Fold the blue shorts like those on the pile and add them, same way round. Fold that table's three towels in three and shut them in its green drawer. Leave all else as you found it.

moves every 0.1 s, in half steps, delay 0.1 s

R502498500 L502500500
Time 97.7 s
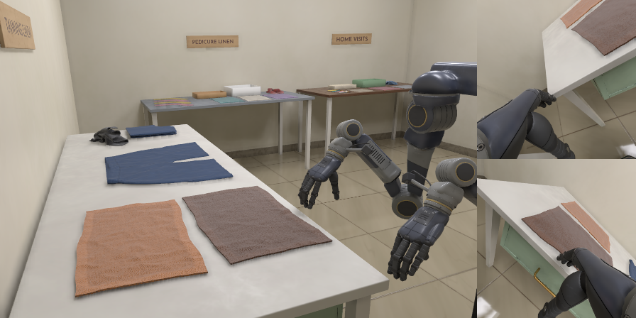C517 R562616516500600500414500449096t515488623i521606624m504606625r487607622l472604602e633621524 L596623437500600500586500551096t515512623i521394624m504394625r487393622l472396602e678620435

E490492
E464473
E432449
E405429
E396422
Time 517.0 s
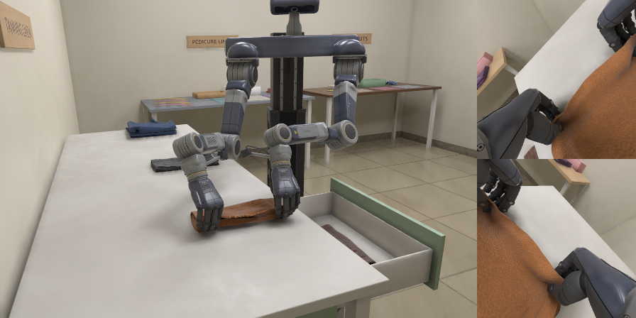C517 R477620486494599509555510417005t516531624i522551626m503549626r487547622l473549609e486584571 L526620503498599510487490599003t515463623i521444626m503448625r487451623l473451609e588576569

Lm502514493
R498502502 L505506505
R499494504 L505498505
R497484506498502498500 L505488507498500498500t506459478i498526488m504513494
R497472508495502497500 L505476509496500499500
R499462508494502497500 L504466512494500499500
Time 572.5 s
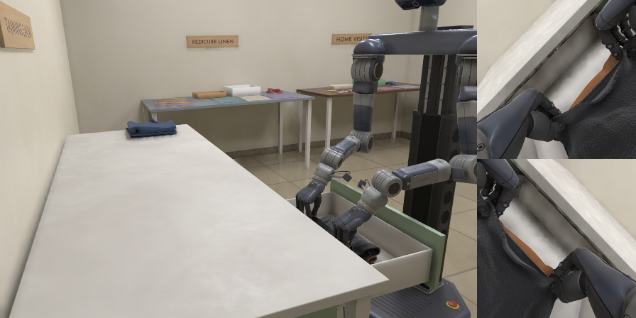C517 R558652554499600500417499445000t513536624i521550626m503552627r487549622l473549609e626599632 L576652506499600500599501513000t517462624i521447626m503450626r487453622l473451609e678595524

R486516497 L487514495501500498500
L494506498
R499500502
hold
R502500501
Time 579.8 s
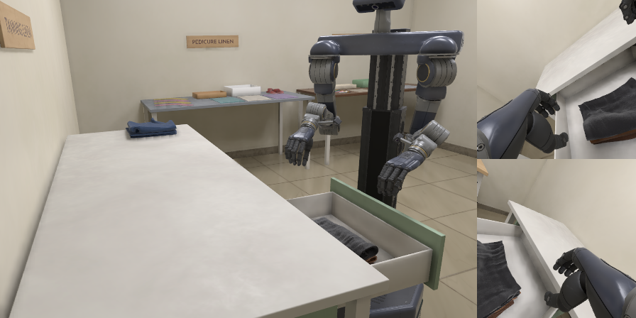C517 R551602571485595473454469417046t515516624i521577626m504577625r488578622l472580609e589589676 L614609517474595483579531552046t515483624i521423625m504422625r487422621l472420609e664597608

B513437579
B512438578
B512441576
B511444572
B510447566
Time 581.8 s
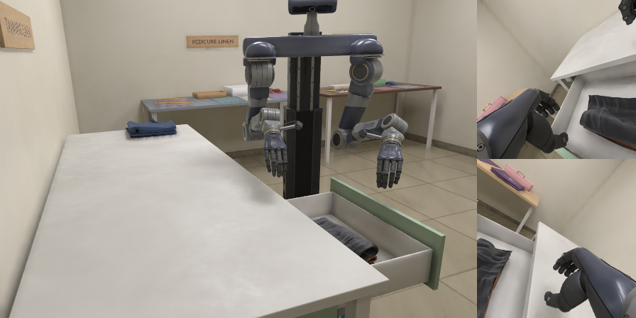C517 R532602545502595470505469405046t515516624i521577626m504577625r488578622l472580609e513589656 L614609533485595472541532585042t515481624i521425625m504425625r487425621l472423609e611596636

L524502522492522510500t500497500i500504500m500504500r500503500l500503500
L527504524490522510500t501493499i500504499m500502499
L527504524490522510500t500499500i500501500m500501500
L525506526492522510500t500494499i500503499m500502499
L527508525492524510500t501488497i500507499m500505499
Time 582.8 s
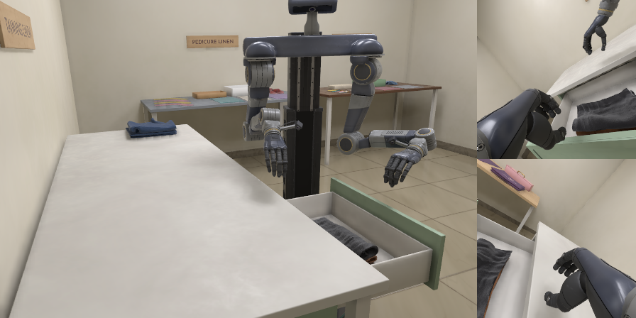C517 R532602545502595470505469405046t515516624i521577626m504577625r488578622l472580609e513589656 L628613545455583467562555555030t515476624i521430625m504430625r487429621l472427609e618599626

L529516527492522510500
L532520529492520510500
L532524529493518507500
L527524525495514505500
L522522518497510505500e531498500
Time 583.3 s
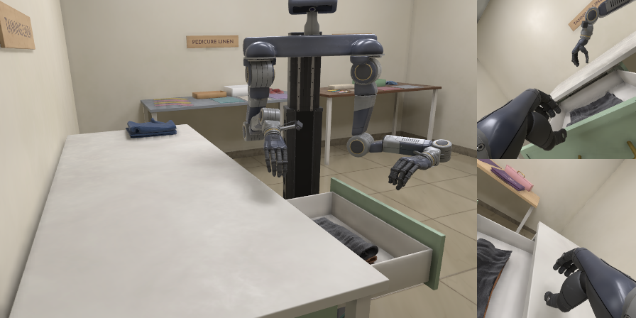C517 R532602545502595470505469405046t515516624i521577626m504577625r488578622l472580609e513589656 L636618553442576470566565538032t515477624i521430625m504430625r487429621l472427609e626599620

L517522517496508503500e535498514
L518524519496508503500e535498516
L518532519497510505500e541496513
L522546520495514505500e555490510
L515554517495512505500e550490507
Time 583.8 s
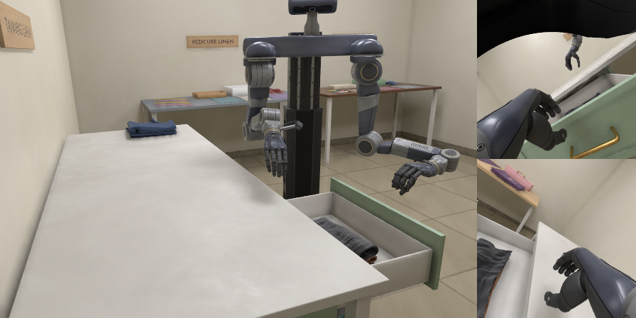C517 R532602545502595470505469405046t515516624i521577626m504577625r488578622l472580609e513589656 L641626558437573473566569530032t515477624i521430625m504430625r487429621l472427609e638598624

L504556511496508503500
L492556503
L483558497
L479552494
L480540493
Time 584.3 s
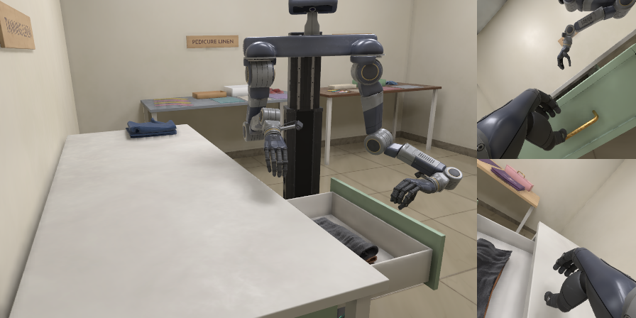C517 R532602545502595470505469405046t515516624i521577626m504577625r488578622l472580609e513589656 L640642559434570475566571525032t515477624i521430625m504430625r487429621l472427609e643596622

L487524496
hold
hold
hold
L494502499
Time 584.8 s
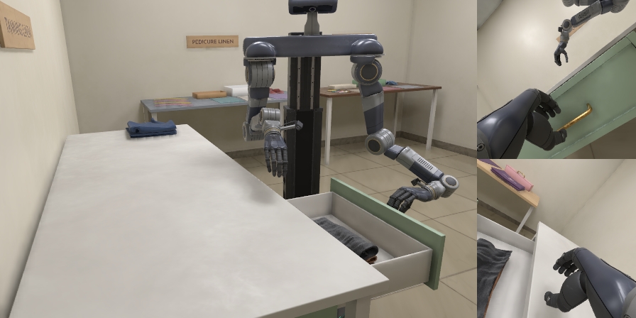C517 R532602545502595470505469405046t515516624i521577626m504577625r488578622l472580609e513589656 L638646558434571475566571525032t515477624i521430625m504430625r487429621l472427609e643596622

L489508498
L485514497
L481516495
L479518494
L480518493
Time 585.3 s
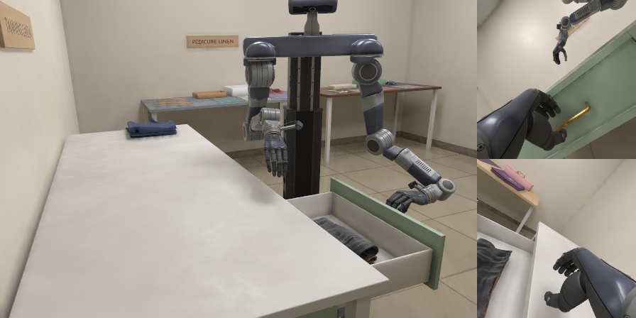C517 R532602545502595470505469405046t515516624i521577626m504577625r488578622l472580609e513589656 L634650557434571475566571525032t515477624i521430625m504430625r487429621l472427609e643597621

L480518493
L480518493
L483514495
L489510496
L494504499
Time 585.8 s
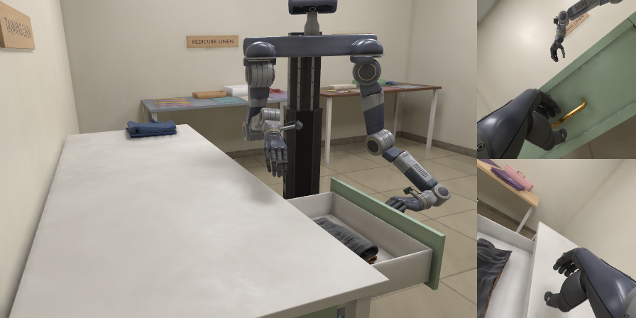C517 R532602545502595470505469405046t515516624i521577626m504577625r488578622l472580609e513589656 L629655555434571475566571525032t515477624i521430625m504430625r487429621l472427609e643597619

hold
hold
Lt500496500i500504500m500504500r500504500l500504500
Lt500495500i500505500m500505500l500505500
Li500505500m500505500r500505500l500505500
Lt500496500i500505500m500505500r500505500l500505500
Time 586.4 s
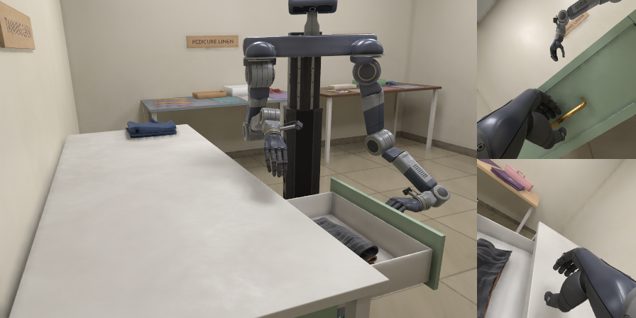C517 R532602545502595470505469405046t515516624i521577626m504577625r488578622l472580609e513589656 L629655555434571475566571525023t515472624i521434625m504434625r487433621l472431609e643597619

Lt500496500i500505500m500505500l500505500
Li500505500m500505500r500505500l500505500
Lt500497500i500505500m500505500r500505500l500505500
Lt500496500i500505500m500505500r500505500l500505500
Li500505500m500505500r500505500l500505500
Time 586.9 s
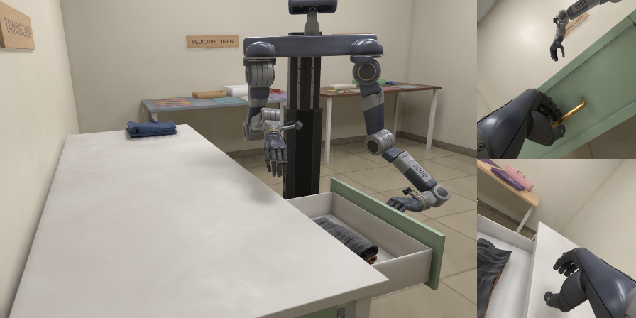C517 R532602545502595470505469405046t515516624i521577626m504577625r488578622l472580609e513589656 L629655555434571475566571525011t515468624i521442626m504441625r487440621l472439609e643597619

Lt500496500i500506500m500505500r500505500l500505500
Lt500496500i500506500m500505500r500505500l500505500
Lt500499499i500502499m500501499r500507500l500506500
Lt501484494i499509496m500504497r501502499
Lt504469485i498516491m501508495r501505498
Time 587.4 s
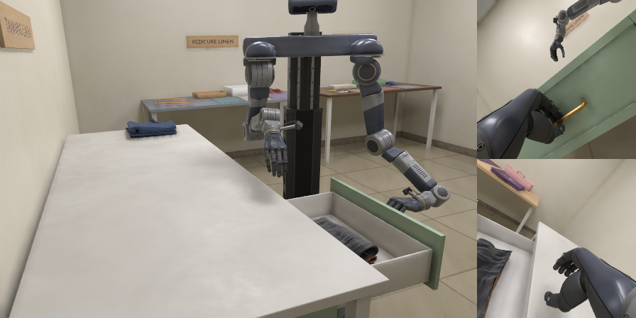C517 R532602545502595470505469405046t515516624i521577626m504577625r488578622l472580609e513589656 L629655555434571475566571525005t515465624i521445626m504445625r487445623l472447609e643597619

Lt506460478i498522489m501511494r502508497
Lr501507497
Lr501507497l501502499
Lt505464480i499517491m500507497l501503499
Lm500506497
hold
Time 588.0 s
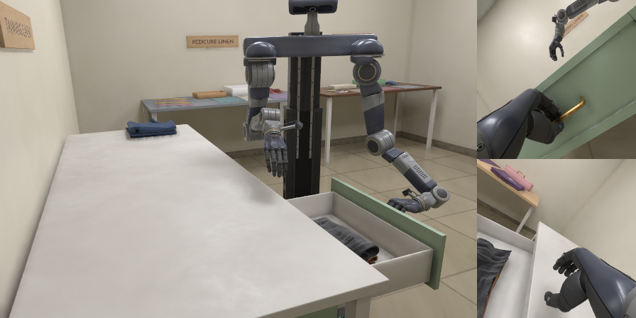C517 R532602544502595470505469405046t515516624i521577626m504577625r488578622l472580609e513589656 L628656555434571475567570524000t516462623i521450624m504449624r488447621l473448609e643597619

hold
L500490500
L494490499
L485490497
L474490493t505463479i499515493m500504498
L463490488i499514493m500503498
L455490486
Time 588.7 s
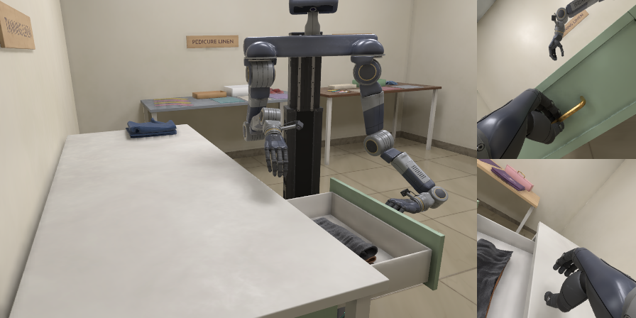C517 R533602545502595470505470405046t515516624i521577626m504577625r488578622l472580609e513589656 L625656553434571475567570525000t516462623i520451623m504450623r488448621l473449609e640597620

L448490481
L443490480t505463479i501515493m501503499
L441490480
L441490478m500503499
L441490478
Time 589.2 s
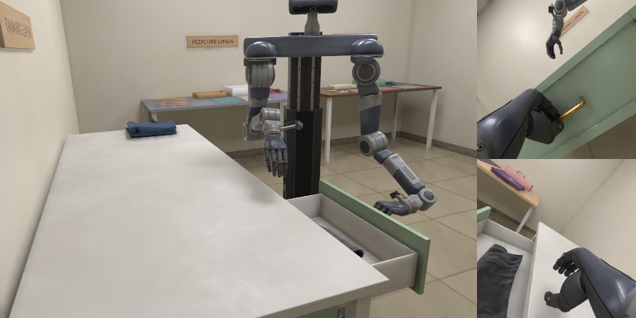C517 R532602544502595470505470405046t515516624i521577626m504577625r488578622l472580609e513589656 L611656548434571475567570524000t516462623i519451624m505451623r488448621l473449609e634598620

L441490478t504463479
L441490478m500502499
L441490478
L443490480
L445490480l500502499
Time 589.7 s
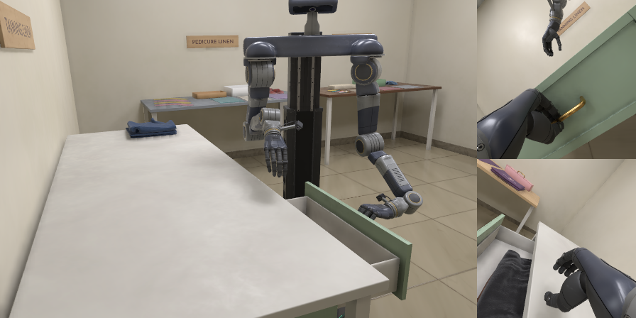C517 R532602544502595470505470405046t515516624i521577626m504577625r488578622l472580609e513589656 L595656542434571475567570524000t515462623i519451624m504451624r488448621l473449609e632599620

L445490480e509498494
L443490480
L445490480
L443490480i501514492
L445490480m500501499
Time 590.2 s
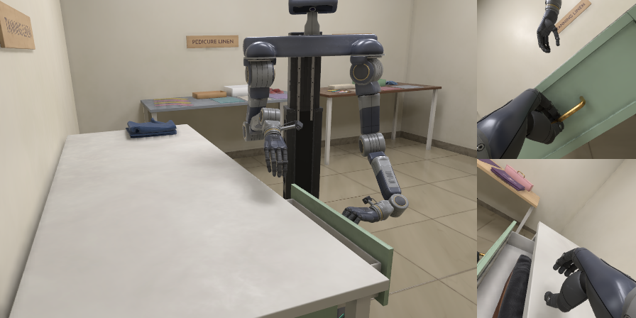C517 R532602544502595470505470405046t515516624i521577626m504577625r488578622l472580609e513589656 L580656537434571475567570524000t515462623i519451624m504451624r488449621l472449608e634598616

L445490480i501514493
L445490480
L445490480r500505498
L447490479
L452490480i501515492
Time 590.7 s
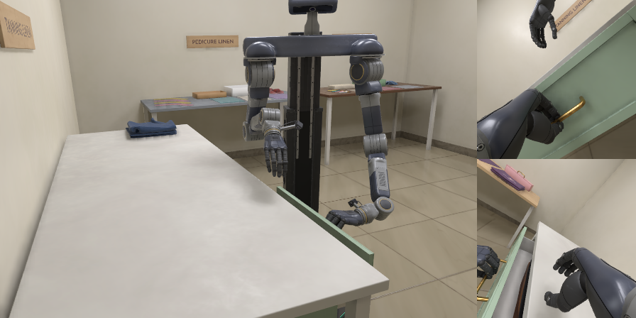C517 R532602544502595470505470405046t515516624i521577626m504577625r488578622l472580609e513589656 L565656531434571475567570524000t515462623i518451623m504450623r487449621l472449609e635597607

L460490483
L467490486i501514493
L472490491i498510495
L478490492r501505498
L484488493i500513494m500501500l501503499
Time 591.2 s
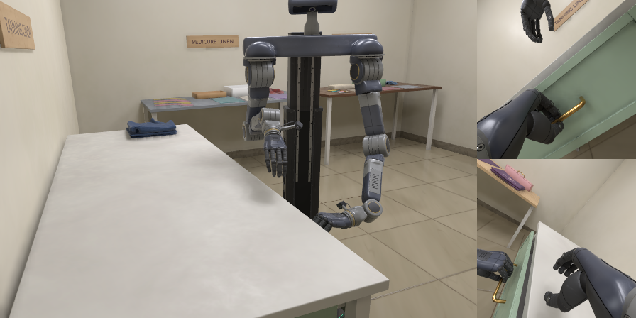C517 R532602544502595470505470405046t515516624i521577626m504577625r488578622l472580609e513589656 L555656527434571475567570524000t515462623i519451623m504450623r487449621l472449609e632596601

L489488494i500513494
L493490497t506463479i498517491m501506496l501501500
Li494514492
Li495515492
Li497516491
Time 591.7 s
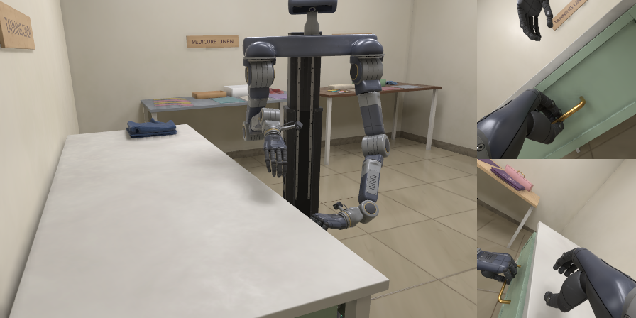C517 R532602544502595470505470405046t515516624i521577626m504577625r488578622l472580609e513589656 L553656526434571475567570524000t515462623i521452623m504452622r487450621l472448609e631595600

L502488500
L500488498
L495488497
L493488495
L491488496
L491488496
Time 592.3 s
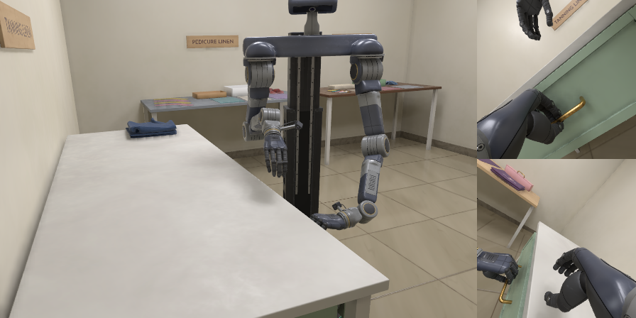C517 R532602544502595470505470405046t515516624i521577626m504577625r488578622l472580609e513589656 L551656526434571475567570525000t515462623i521452623m505452622r487450621l472448609e631595598

L493488495
L495488497
L495488497
L498488498
L500488500
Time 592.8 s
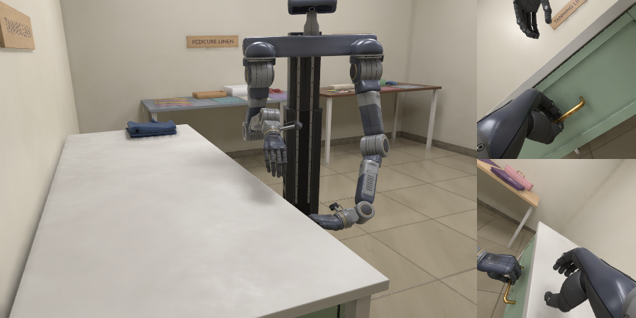C517 R532602544502595470505470405046t515516624i521577626m504577625r488578622l472580609e513589656 L548656525434571475567570524000t515462623i521452623m504452622r487450621l472448609e629595596

L505498503500500500500
hold
L509496506
hold
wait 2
L503498504500500500500
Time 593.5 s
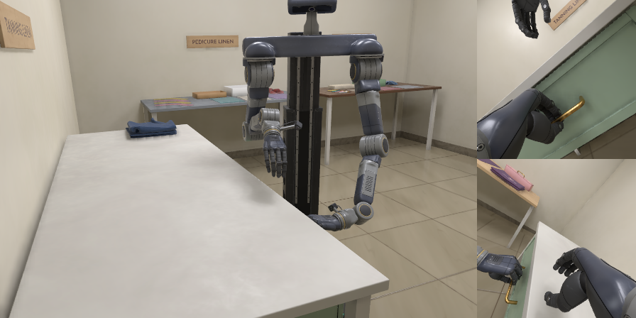C517 R532602544502595470505470405046t515516624i521577626m504577625r488578622l472580609e513589656 L547656524434571475567571523000t515461623i522451623m504451623r487450621l472448609e629594595

hold
L505496503
hold
Lt504474487i498511494m500503498r501503499
Lt501492497i499503498m500501499r500501500l500501500
Lt500501500i501499500m500499500r500499500l500499500
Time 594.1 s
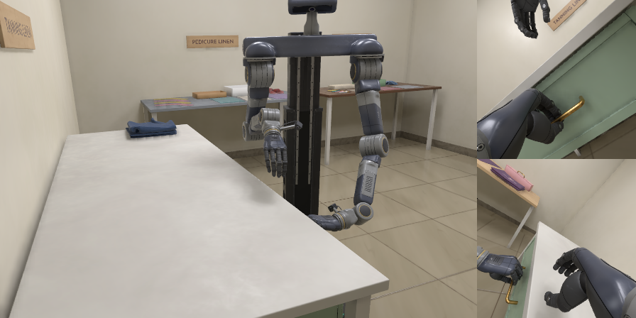C517 R532602544502595470505470405046t515516624i521577626m504577625r488578622l472580609e513589656 L547656524434570474567571523000t515461623i520451623m504452622r487450621l472448609e628594595

Lt500502500i502498500m500498500r500497500l500498500
Lt500501499i501497500m500497500r500496500l500496500
Lt500501499i501494500m500495500r500494500l500494500
Lt500511500i501483501m500485501r500484500l500482500
Lt500513501i500482502m500481502r500486500l500485500
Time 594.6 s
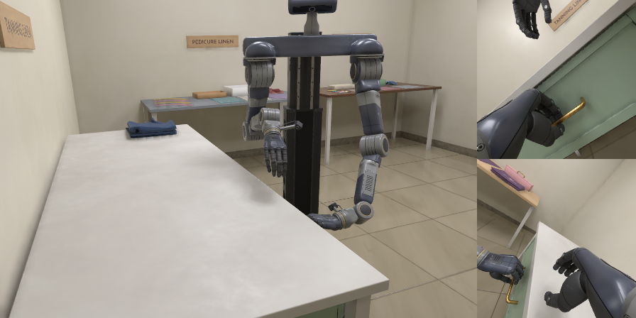C517 R532602545502595469505469405046t515516624i521577626m504577625r488578622l472580609e513589656 L547655524434570475566571523006t515467623i522446623m504446623r487445621l472443609e628594595

Lt500509501i499488502m500487502
Lt500502501r500495500l500496500
Lt500498500l500498500
Lt500498500m500499501
hold
L505498503m500498501
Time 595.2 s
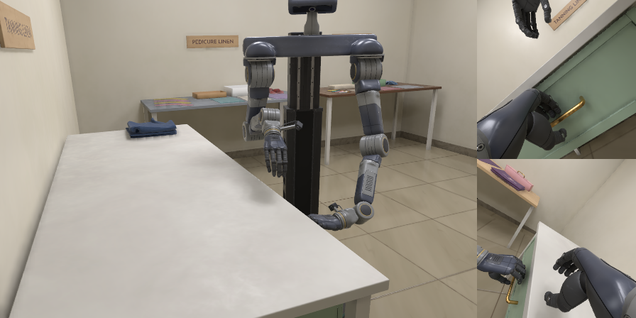C517 R532602545502595470505469405046t515516624i521577626m504577625r488578622l472580609e513589656 L548656525434571475567571524030t515476624i521431626m504431625r487430621l472428609e629594595

L507496505
L507494505m500499500
Lm500501499
hold
L500498502502500500500
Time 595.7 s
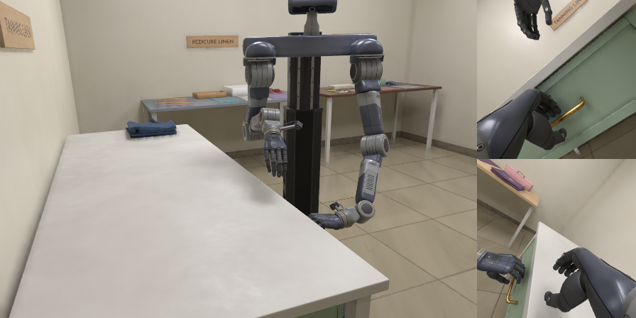C517 R532602545502595470505469405046t515516624i521577626m504577625r488578622l472580609e513589656 L549655525434571475567571524030t515476624i521431626m504431625r487430621l472428609e630595597

hold
hold
L509492504
L516482507498500500500
L524470510
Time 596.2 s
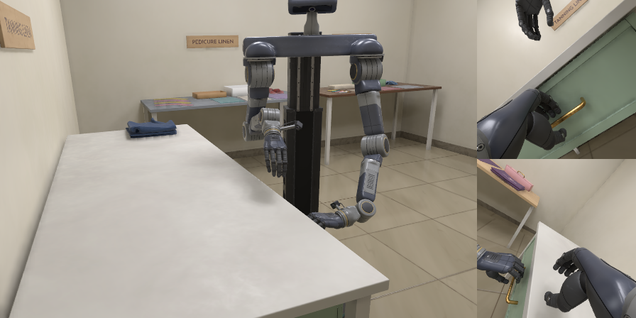C517 R532602544502595470505469405046t515516624i521577626m504577625r488578622l472580609e513589656 L551653526434571475567571524030t515476624i521431626m504431625r487430621l472428609e631595600

L531464513
L535462512502500498500
L537462512501498496500
L537464512502498498500
L537466512504500497500
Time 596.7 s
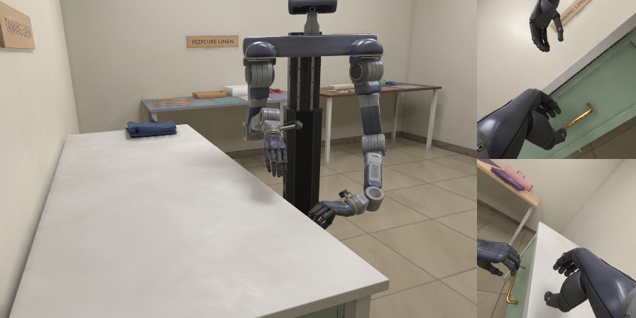C517 R532602545502595470505469405046t515516624i521577626m504577625r488578622l472580609e513589656 L560644529436572475568569525030t515476624i521431626m504431625r487430621l472428609e633598613

L537464512505496495500
L537464512504492491500
L536464510504488491500
L536464508504488491500
L536466508506488489500
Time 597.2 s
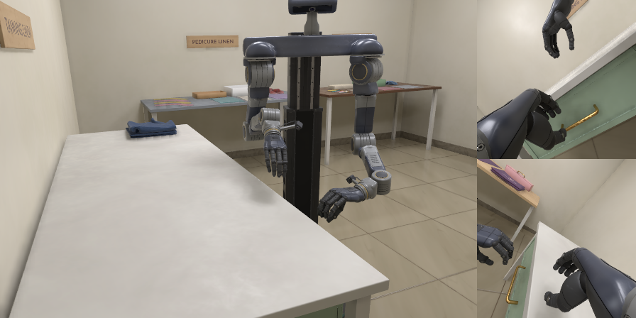C517 R532602545502595470505469405046t515516624i521577626m504577625r488578622l472580609e513589656 L569635531442577473570564533030t515476624i521431626m504431625r487430621l472428609e627599623

L538466505506488489500
L540466505504488489500
L538466505504488489500
L529472505504490491500
L521480504503494495500
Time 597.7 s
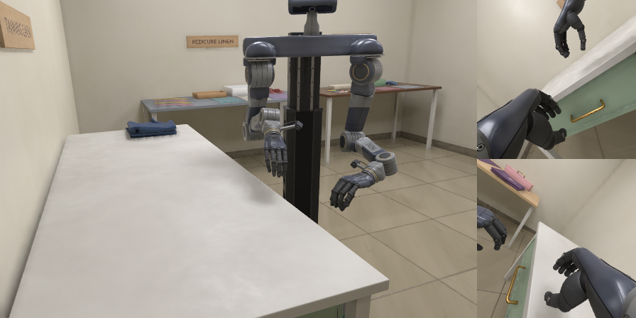C517 R532602545502595470505469405046t515516624i521577626m504577625r488578622l472580609e513589656 L581626532454584471571554544030t515476624i521431626m504431625r487430621l472428609e617598631

L513490502502498498500
hold
L500498500500500500500
hold
R500498502t500496500i500504500m500504500r500504500l500504500 L500498502t500504500i500495500m500496500r500496500l500496500
R502494502t500488500i500513500m500513500r500512500l500511499 L505494505500498500500t500513500i500487500m500487500r500487500l500489500
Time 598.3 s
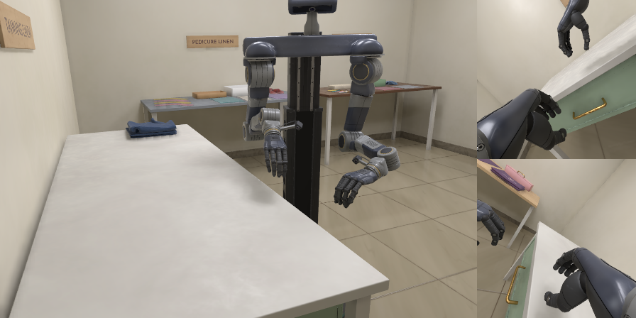C517 R532602545502595470505469405046t515516624i521577626m504577625r488578622l472580609e513589656 L582624532456585471571553546030t515476624i521431626m504431625r487430621l472428609e617598631

R506488501t500480500i500520500m500521500r500520500l500517496 L511488506502494498500t500521500i500479500m500481501r501484501l501484500e479496508
R513482502t500476499i500521499m500525500r500523500l500519493 L518480509503492495500t500526500i500475500m500475500r501477500l500481497
R514478501t500482499i500514499r500515500l500514494 L525474512503490495500t500526498i500475498m500475500r500474500l501482494
R516478501i500508499r500509500 L527472513503488495500t500517498m500482499l500487495
R516476501t500497499i500504499 L527472513503488495500l500491496
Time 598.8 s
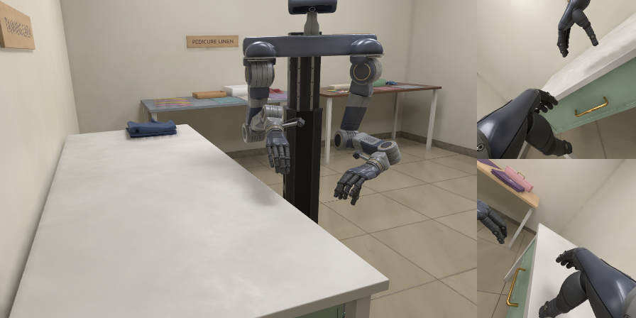C517 R535598544502595469505469405096t515490623i521603625m504605626r488604622l472603603e513591652 L587620534460587470569550552093t515507624i521398625m504399626r487399622l473403606e611597634

R516476501r500502500 L527472511505488495500m500497500l499495497
R516476501 L527472511505488495500
R516476501 L527472511504488497500
R514478501 L527472513504488497500
R516478501 L525472514503488495500
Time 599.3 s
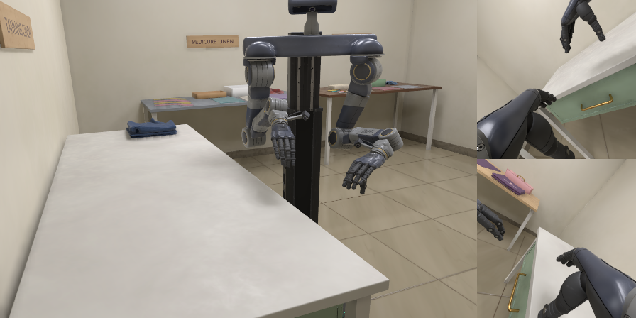C517 R539591544502595469505469405096t515488623i521603625m504606625r487606622l472604602e513594645 L595612537467589469564545562096t515512623i521394624m504394625r487393622l473399604e606595636

R516476499 L525472512503488495500
R512480500 L520478509503490495500
R509486502 L516484507504494497500
hold
hold
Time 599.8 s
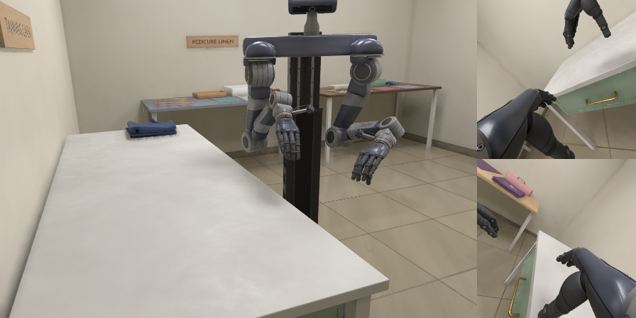C517 R542587544502595470505469405096t515488623i521603625m504606625r487606622l472604602e514596638 L600607539473591469560541568096t515512623i521394624m504394625r487393622l473399604e605595637

hold
hold
hold
hold
hold
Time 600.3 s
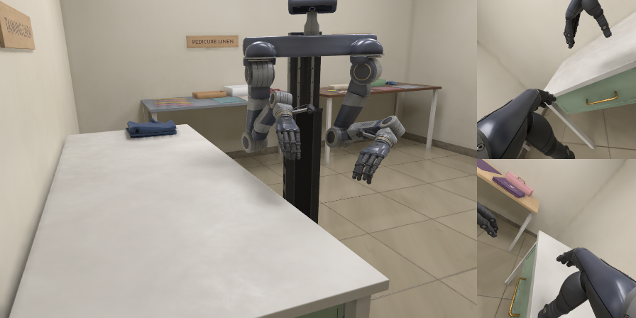C517 R542587544502595470505469405096t515488623i521603625m504606625r487606622l472604602e514596638 L600607539473591470560541568096t515512623i521394624m504394625r487393622l473399604e605595637

hold
hold
hold
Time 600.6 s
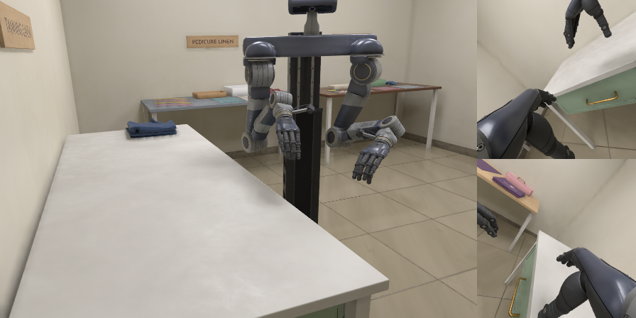C517 R542587544502595470505469405096t515488623i521603625m504606625r487606622l472604602e514596638 L600607539473591470560541568096t515512623i521394624m504394625r487393622l473399604e605595637

hold
hold
hold
hold
hold
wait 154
done
